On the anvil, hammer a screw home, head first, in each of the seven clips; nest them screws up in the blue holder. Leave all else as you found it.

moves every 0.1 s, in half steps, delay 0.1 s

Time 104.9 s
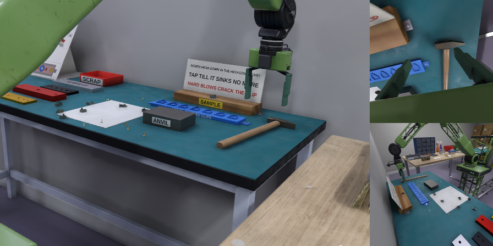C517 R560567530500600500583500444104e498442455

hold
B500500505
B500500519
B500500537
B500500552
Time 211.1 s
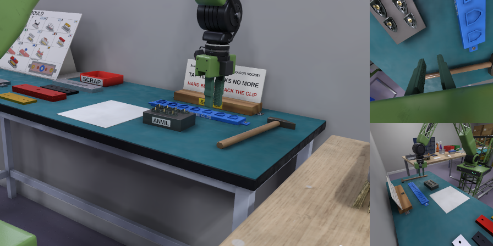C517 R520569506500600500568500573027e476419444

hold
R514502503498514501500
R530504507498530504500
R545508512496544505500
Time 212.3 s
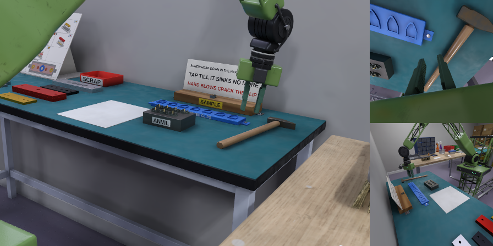C517 R547574513486599502598514488027e496434448

R560514521503558508500
R558516520504556507500
R554516518504552507500
R539514513503542505500
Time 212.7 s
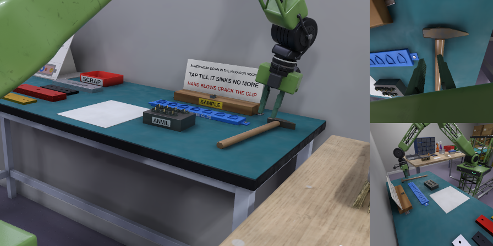C517 R560577518483598511583520448027e506442448

R526516507504528502500
R512508504503514501500
hold
R498500501
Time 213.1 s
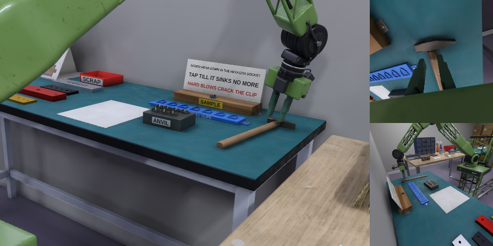C517 R565580519483597515572523434027e510446448

hold
hold
R498508501500498500500
R498516501
R498520501
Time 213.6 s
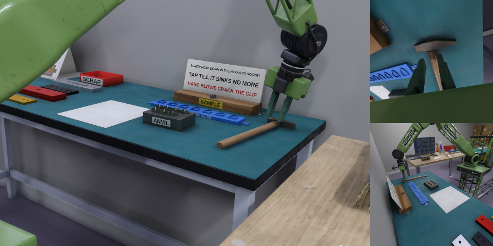C517 R565580519483597515572523435027e510446448

R498516501
R500514500
R500514500500500500495
R500512500
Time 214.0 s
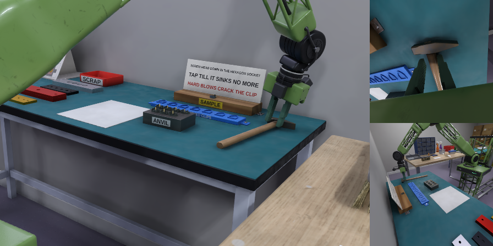C517 R565584519483597515572523435027e511448449

R500504500
hold
R500500500500498500478
hold
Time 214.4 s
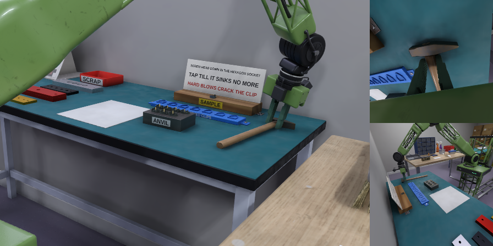C517 R565585519483597515572523435022e512449449

hold
hold
hold
hold
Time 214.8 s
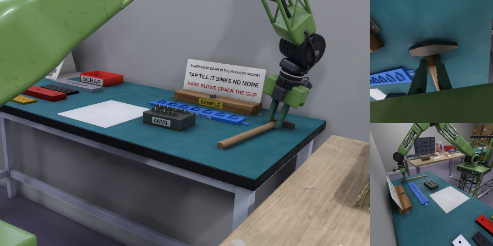C517 R565586519482597515573523435019e512449449

R500482500
R500460500
R500440500
R500434500
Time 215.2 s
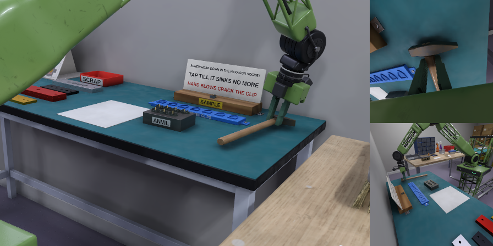C517 R565582519482597515573523435019e511447448

R500444500
R500460500
R500482500
hold
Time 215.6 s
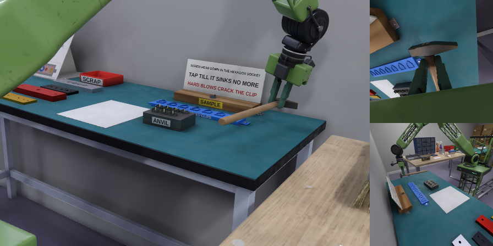C517 R565570519482597515573523435019e507441445

hold
hold
B500500505
B500500519
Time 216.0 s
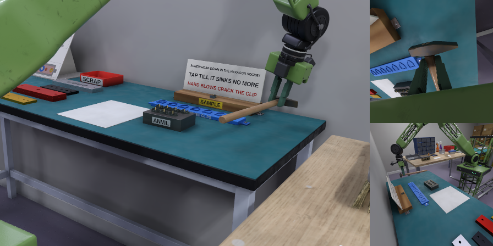C517 R564569519482597515573523436019e507441445

R500498500 B500500537
B500500551
B500500558
B500500556
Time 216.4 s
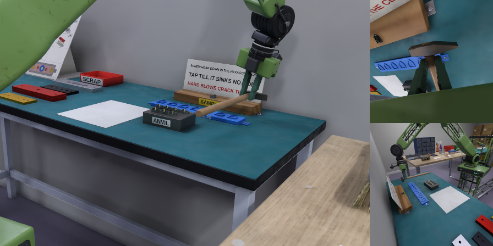C517 R542569538481597513580523445019e496441455

R500498500 B500500546
B500500529
hold
hold
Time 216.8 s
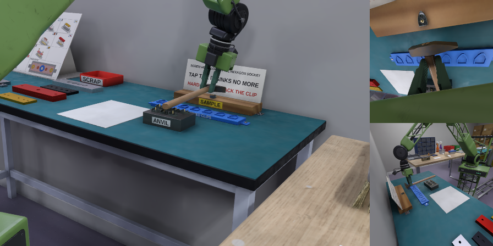C517 R517569553480597510586523455019e479441467

R490490509494502487500 B500500500
R477482520487504475500
R463482533484504465500
R460492538482504459500
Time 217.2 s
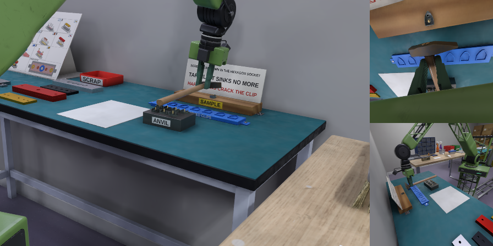C517 R514567556492600505587510452019e474439469

R451500543479506456500
R450502546479506454500
R447506549477506451500
R441508551475506449500
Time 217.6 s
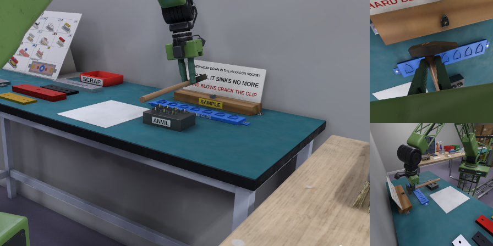C517 R504567565524597489583474450019e457442480

R437508557472506446500
R436508555469508445500
R436510555469508445500
R438512550470506449500
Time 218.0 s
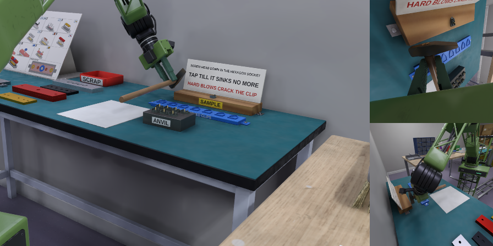C517 R491569577557576468562435456019e438458497

R442512547472506454500
R447512543475506458500
R455516536477504461500
R464520526479504469500
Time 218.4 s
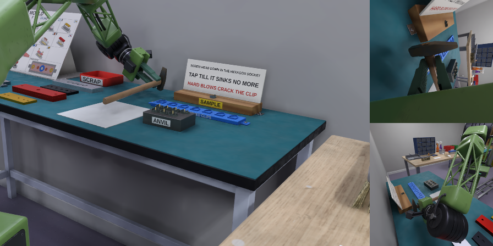C517 R479571587575546453535412468019e423484513

R479524513487502481500
R492526503496500493510
R499514498499500498500
hold
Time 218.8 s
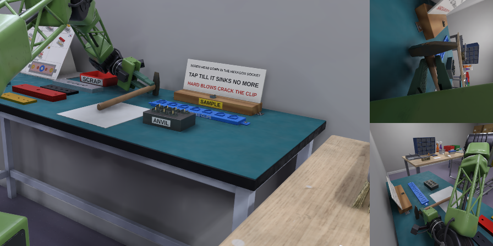C517 R475576589579534450524406475024e418500519

hold
hold
hold
hold
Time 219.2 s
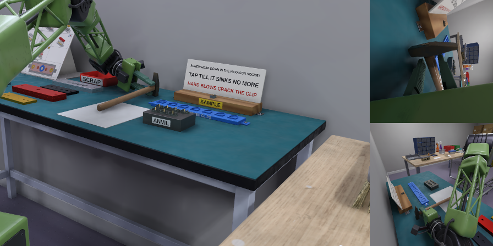C517 R475577589579534449524406475029e418500520

hold
R484492509
R472482518499498503500
R477476518496484508500
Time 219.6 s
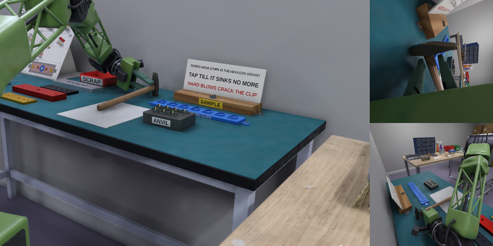C517 R473575590579534449524406475029e417501520

R494472513492470515500
R499470504486458521500
R498472501483448525500
R494468496481446525500
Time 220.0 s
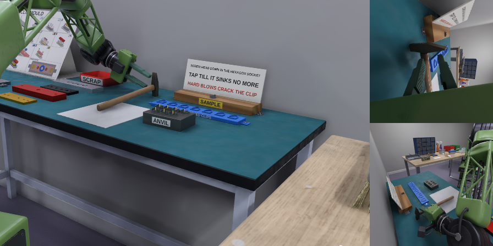C517 R471570593585540467540409491029e413488516

R493470492476446523500
R492476488473444520500
R490478482472444518500
R489478478471446516500
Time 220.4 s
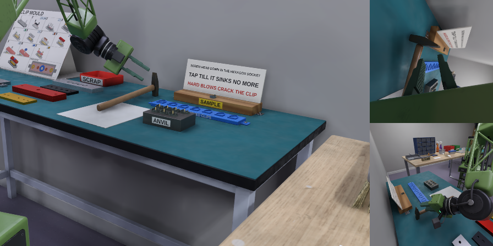C517 R470564590586551495550418528029e412463504

R489484478470446512500
R487488475469446508500
R485492473470446504500
R484496471468446500500
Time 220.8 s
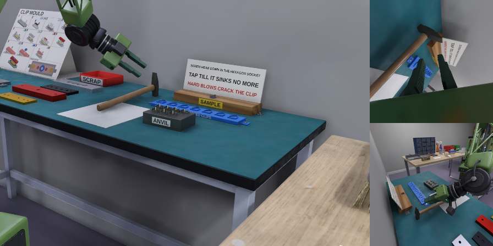C517 R467560585579558517536432564029e412446492

R486498469468446498500
R486502471469446495500
R486508471470448491500
R487514473470448487500
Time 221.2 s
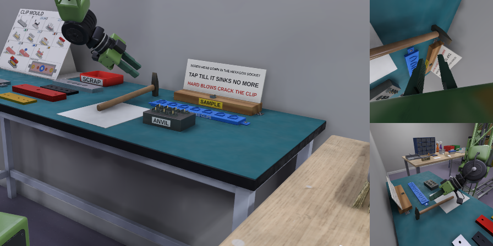C517 R464560579571562534502450586029e414434483

R487520475472446484500
R489524478475446483500
R490528482477446480500
R490532489478448478500
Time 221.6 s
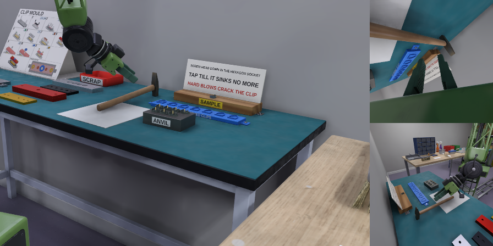C517 R461565573562562549461471587029e416430479

R491532492482450478500
R493532498486452477500
R496528499489456478500
R494524502492464482500
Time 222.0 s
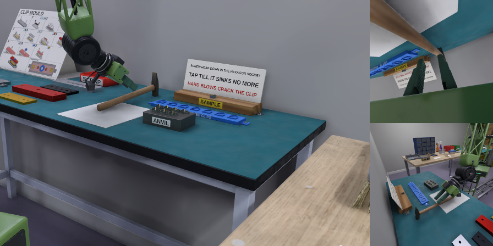C517 R459572572552559562428491569029e420431480

R496516501496474487500
R499510503497486492500
hold
hold
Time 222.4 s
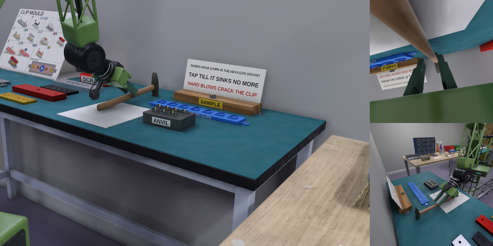C517 R458575572546557568417500556029e423434482

hold
R498512501502498499500
R496522499502496499500
R496524501
R500518500
